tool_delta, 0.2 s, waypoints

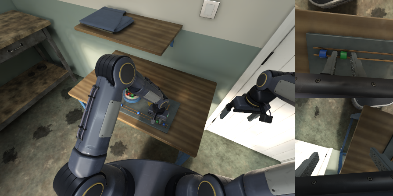R 392 523 285, 0 100 0, -100 0 10, 110. L 61 747 384, 0 100 0, -89 0 45, 28. Base. Camera 784, 0 80 60, 100 0 0

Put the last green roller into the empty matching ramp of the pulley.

R500500500500500500500 L500500501500500500481 B500500500
